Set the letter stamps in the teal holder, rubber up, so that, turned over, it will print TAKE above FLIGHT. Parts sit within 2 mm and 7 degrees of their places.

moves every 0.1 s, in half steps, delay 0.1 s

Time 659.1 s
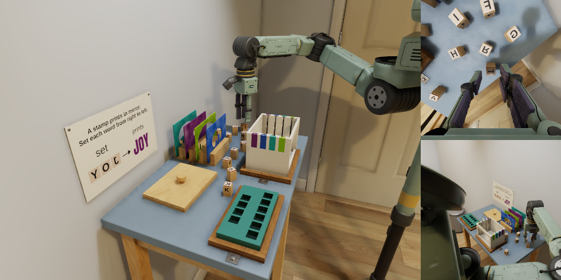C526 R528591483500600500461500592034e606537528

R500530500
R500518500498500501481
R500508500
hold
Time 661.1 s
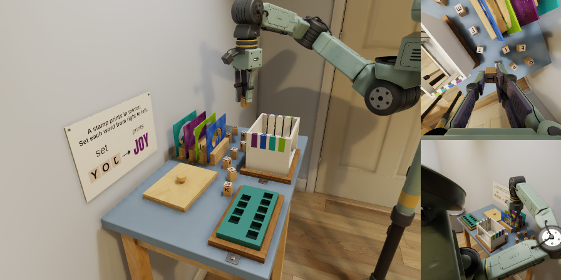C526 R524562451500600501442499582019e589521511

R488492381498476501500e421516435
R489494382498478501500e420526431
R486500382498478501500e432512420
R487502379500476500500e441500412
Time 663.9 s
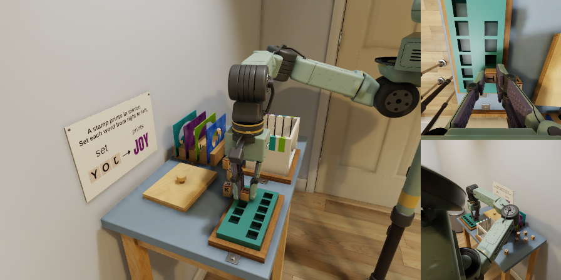C526 R516593373500600500409500541019e549538457

hold
R500500500500500500514
hold
hold
hold
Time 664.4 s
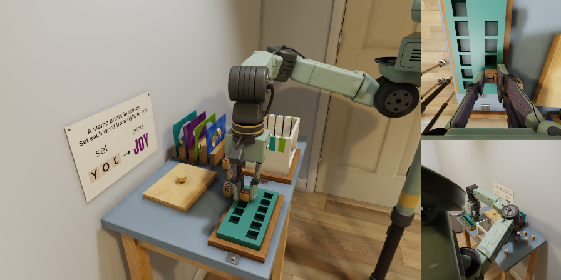C526 R516594373500600500409500541027e549538457

hold
hold
R500496500
R500478500
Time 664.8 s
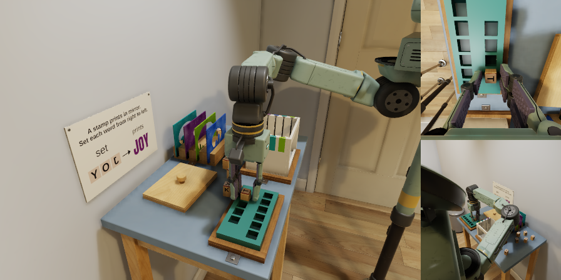C526 R516594373500600500409500541033e549538457

R501454502
R505426511
R511406524
R524402551
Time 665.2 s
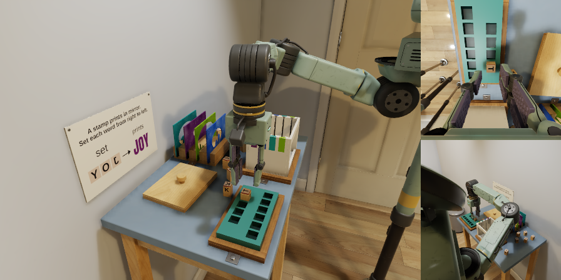C526 R517581375500600500409500541033e551534457

R536414575
R544438595502498499500
R551460605502496499500
R555476615502492499500
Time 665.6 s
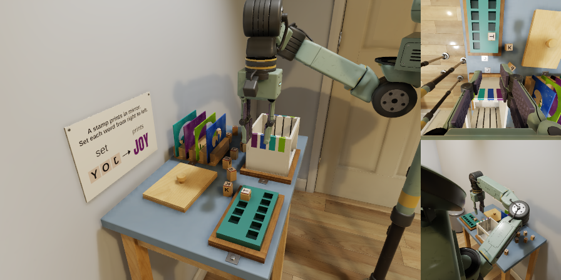C526 R525565392499600500408499540033e558524471

R556488619501488497500e550512611
R556498616501486497500e553526609
R556502619501486497500
R557502618501484497500
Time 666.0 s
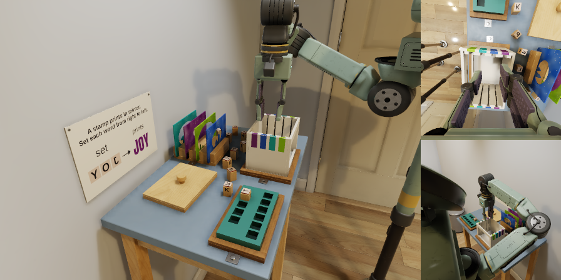C526 R538562417499600499405499532033e569526495

R557504618502484499500e587520594
R555508615502486499500e601510586
R553516611502486499500e617500578
R544542595501486497500e605514564
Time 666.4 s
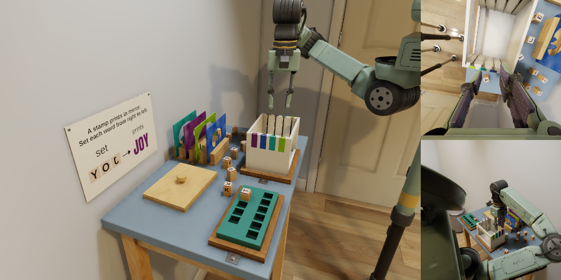C526 R550563443499600500402499521033e588531516

R536570575501488497500e594520550
R522588548502492499500e562530535
R513592527502494499500e531542525
R505574511
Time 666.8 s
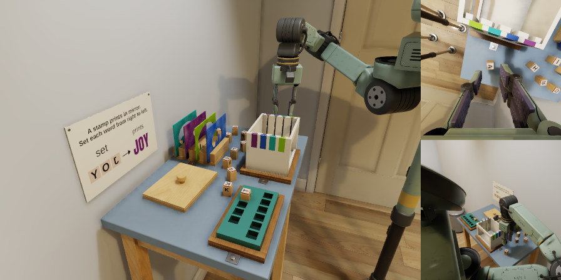C526 R557579457500600500401500513033e608535528

R502550503
R500524500
R500508500
hold
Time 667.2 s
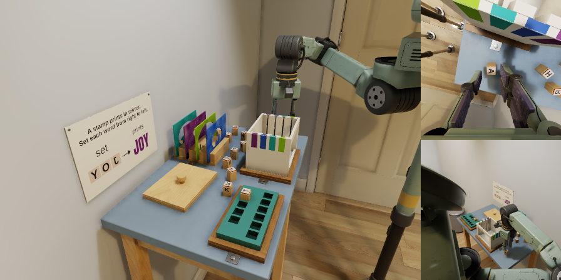C526 R557588457500600500401500512033e609541530

hold
R500510500
R498524501
R498532501
R498532501
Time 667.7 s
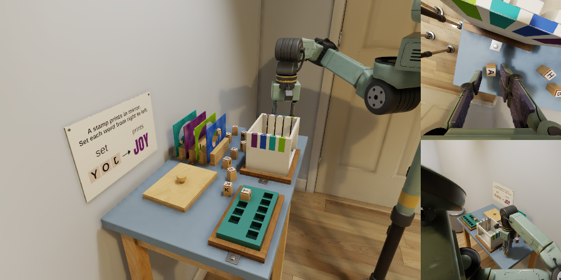C526 R557591458500600500401500512033e609542530

R500526500
R500516500500498500482
hold
R500502500
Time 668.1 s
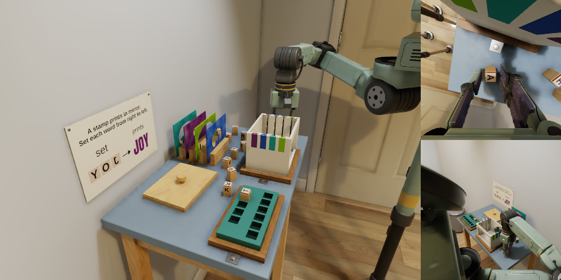C526 R557596458500600500401500512032e609545531

hold
hold
hold
R500496500500500500495
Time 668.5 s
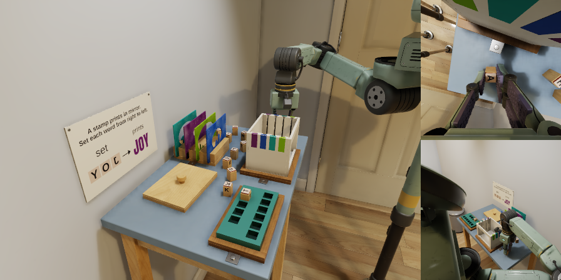C526 R557597458500600500401500511019e609545531

R500480500
R500460500
R499432498500502500500
R497412495
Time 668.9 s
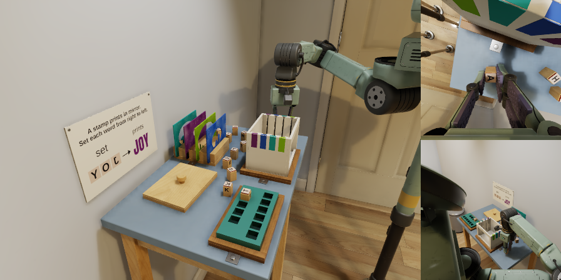C526 R557592458500600500401500511019e609543530

R492394484500504500500
R486390468500506500500
R477404448501506497500
R467422428501508497500
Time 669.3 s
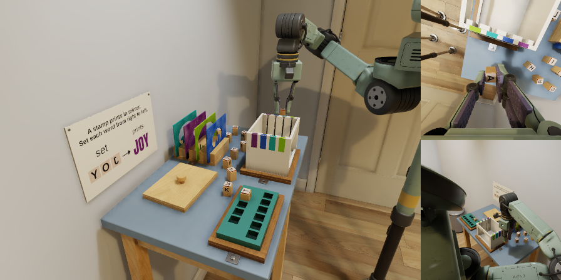C526 R555570454500600500401500515019e606531525

R456452412500508500500
R452480400500508500500e406480431
R448494390497510499500e396496423
R445502390497510499500e401504417
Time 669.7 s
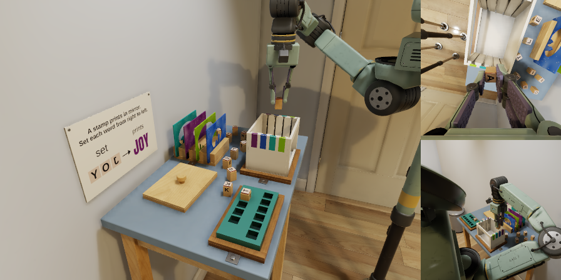C526 R546558436501600501402501521019e590520511

R447504391500510500500e408510412
R448506390500510500500e421504406
R448506393497510499500
R447506389497510499500
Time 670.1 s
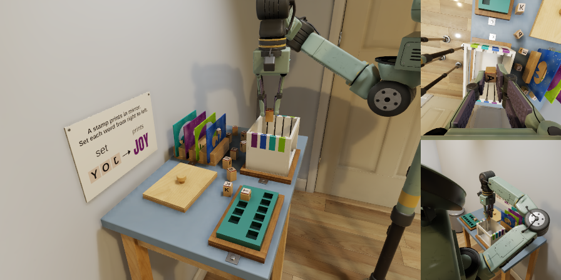C526 R535559412503600500404503528019e570520491

R447506391498510501500
R447508391498510501500
R449518395498508501500
R452536400498508501500
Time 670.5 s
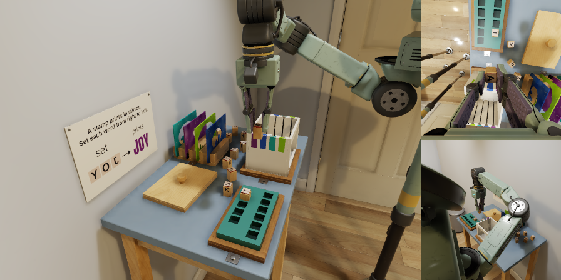C526 R522560385505600499407505536019e557521462

R459564417498508501500
R469586439498506501500
R480594463498504501500
R489590481
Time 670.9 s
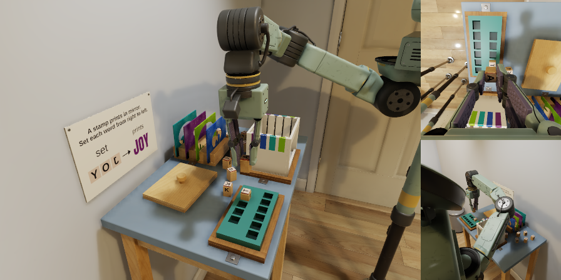C526 R515572370505600499409505540019e553527450

R497568495499502503500
R500548500
R498524501
hold
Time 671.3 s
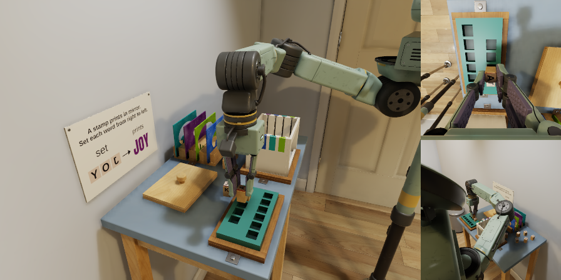C526 R513587367504600498409504541019e550533450

R500500500
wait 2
R500502500
R502504499
R502512499
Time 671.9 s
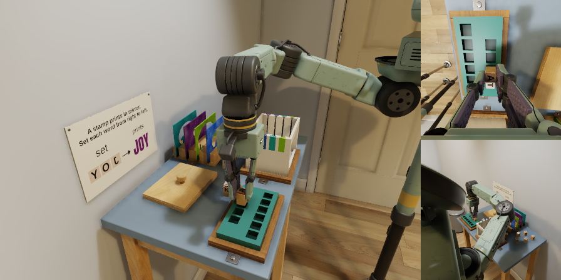C526 R513588367504600498409504541019e550534450

R500516500
R500518500502500503500
R502518499504498507500
hold
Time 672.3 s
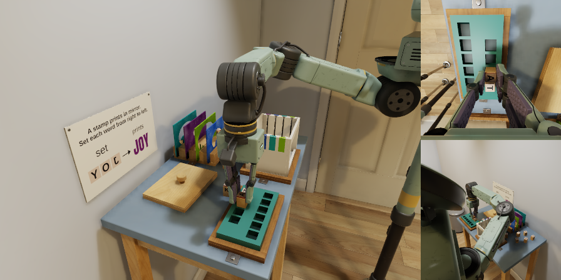C526 R514592367502600499409502541019e550535450

R502502499499500503500
hold
hold
R500500500500500500514
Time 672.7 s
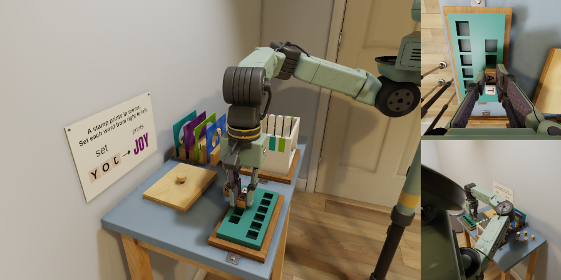C526 R514593367500600500409500541019e550535450

hold
hold
hold
R500496500
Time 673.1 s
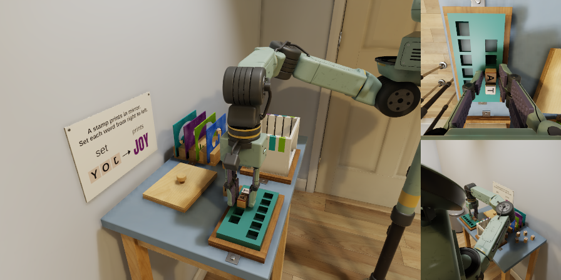C526 R514593367500600500409500541033e550535450

R500480500
R499460503
R499434510
R499416524
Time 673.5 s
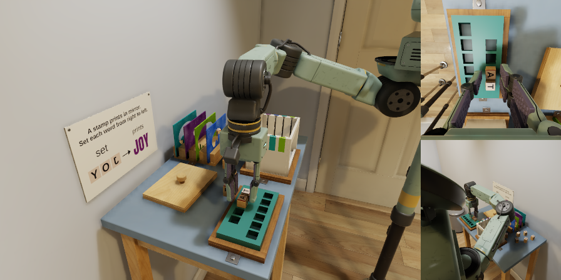C526 R514588367500600500409500541033e550533450

R498414552502502499500
R497424579
R496444599500502500500
R498460612500502500500
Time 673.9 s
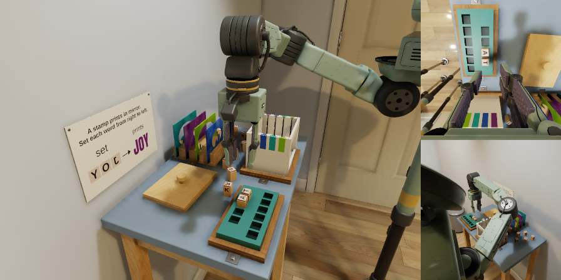C526 R513569381500600500409500542033e556523462

R498476619
R498488619502502499500
R496496620502504499500
R496500623
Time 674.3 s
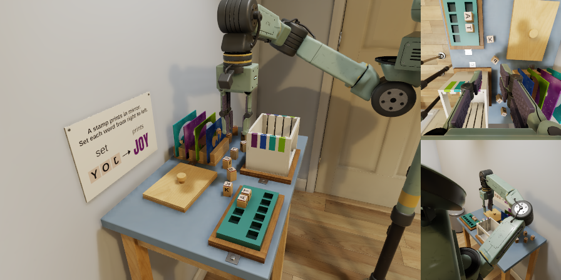C526 R513564403500600500410500543033e561522478

R497502618499502498500
R496502620
R496500620502502499500
R497500618503504501500
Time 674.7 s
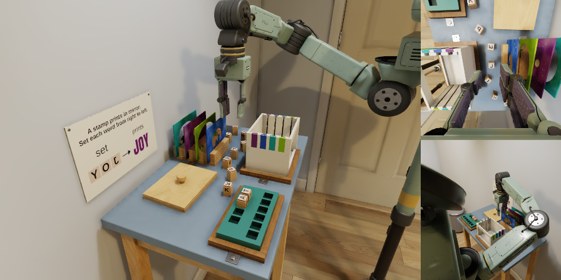C526 R512564430500600499411500545033e571524496

R498502612
R497506600
R497516572
R497530545
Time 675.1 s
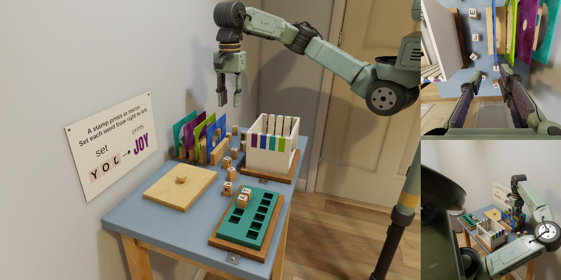C526 R512565454500600499411500546033e581526508

R499550520
R499564506
R500560500
R500542500500502500500
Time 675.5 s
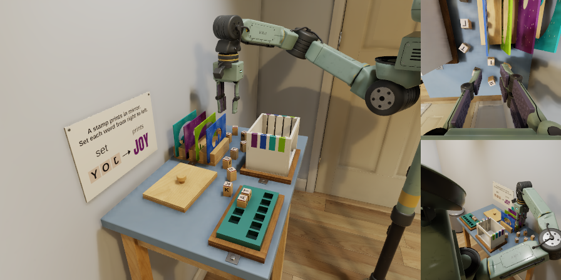C526 R511577461500600500411500546033e583533513

R502520499
hold
hold
R500500500
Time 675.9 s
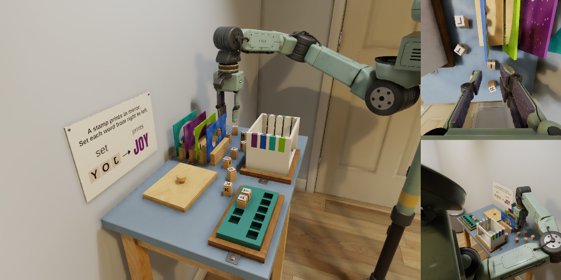C526 R512581460500600500412500547033e583534514

R500504500
R498530501
R498554501
R498556501
R498544501
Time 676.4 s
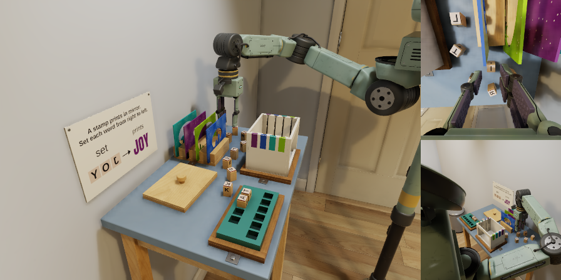C526 R511587461500600500412500547033e583537515

R500534500
R500530500
R500520500
R500512500500500500482
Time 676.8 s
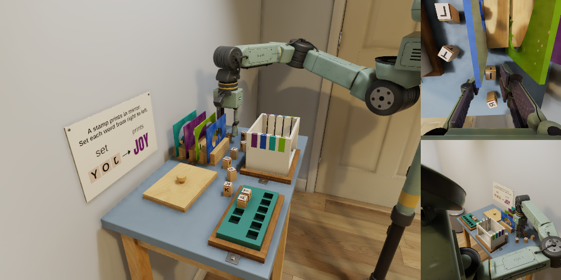C526 R511596461500600500412500547033e582541516

R500506500
hold
hold
hold
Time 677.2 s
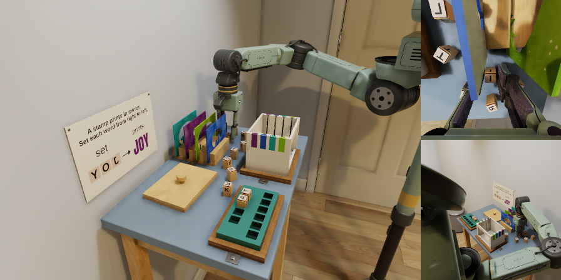C526 R511597461500600500412500547022e582541516

hold
R500496500
R500478500500500500495
R500456500
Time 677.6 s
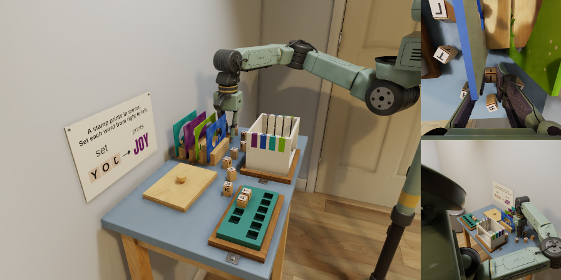C526 R511597461500600500412500547019e582541516

R500426500
R500402500
R500392500
R501392497
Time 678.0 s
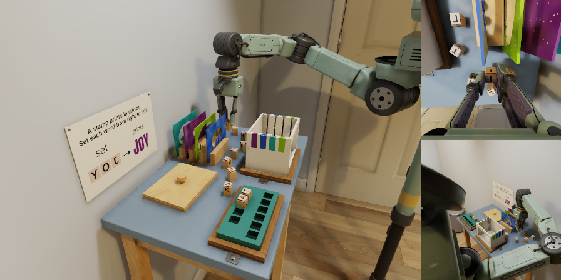C526 R511579461500600500412500547019e583531513

R503414486500502500500
R503438469502504499500
R507462435502514499500
R513480405500524500500
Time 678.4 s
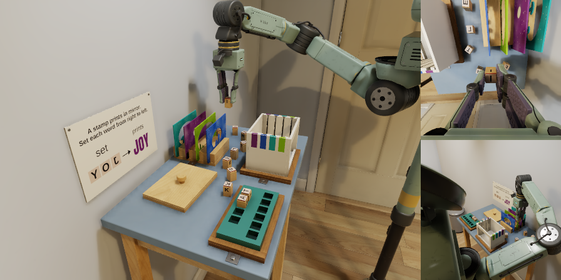C526 R512562457500600500412500548019e582525509

R514492385500538500500e462484451
R516500374499552498500e451498444
R516504374499558498500e449502438
R516502374498560501500e450502432
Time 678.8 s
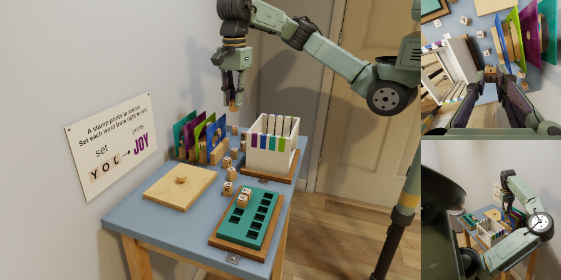C526 R515560430501600500433500574019e571521494

R518502372498562501500e453502426
R518504372500562500500e453506419
R516506376500560500500e459500414
R515508375498560501500e460508409
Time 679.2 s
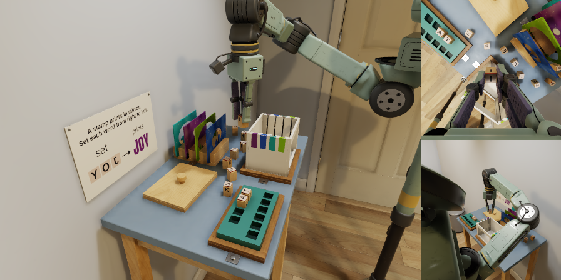C526 R519560406500600501468500595019e563521480

R516518374498560501500e465510405
R516532381498560501500e475506409
R514552392498556501500e482510418
R513572405498552501500e474538428
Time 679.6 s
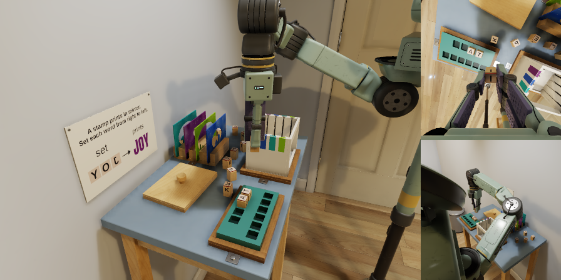C526 R522564378501600501512499599019e556522460

R507586435498536501500e473554456
R503590464498522501500e479548483
R503574486
R501548497
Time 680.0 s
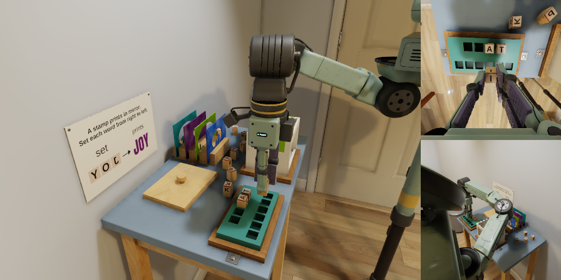C526 R524582363500600500540500592019e551531448

R500522500
R498506501
hold
hold
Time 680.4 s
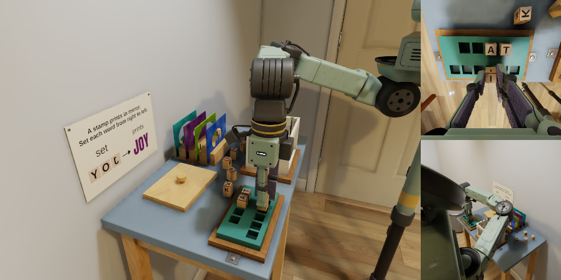C526 R524589362500600500541500591019e550534449

R501504502
R501506502500502500500
R500510500
R500514500
R500518500
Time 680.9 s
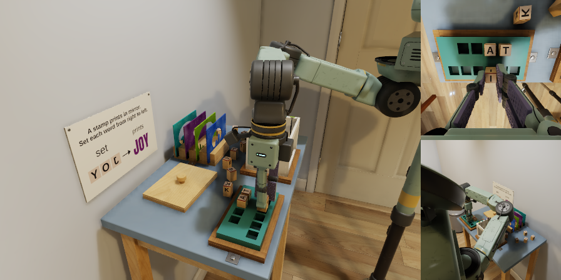C526 R524590363500600500542500591019e550535449

R500518500
R500512500
hold
hold
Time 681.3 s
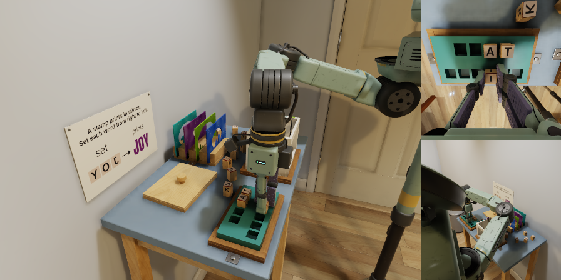C526 R524593362500600500542500591019e549536449

R500500500500500500515
hold
hold
hold
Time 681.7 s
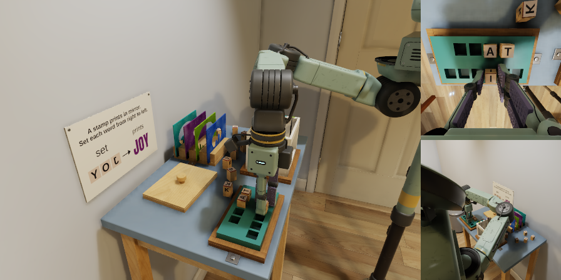C526 R524593362500600500542500591029e549536449

hold
hold
R500496500
R498480501
R497460502
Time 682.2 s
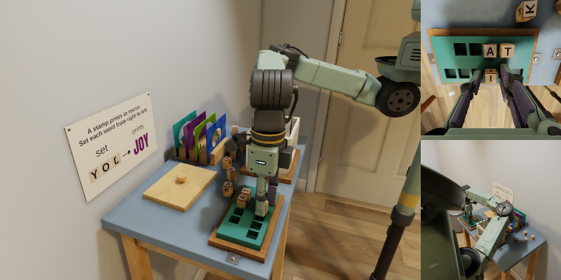C526 R524593362500600500542500591034e549536449

R488450515500498500500
R475454534500494500500
R453470563500492500500
R441492581500490500500
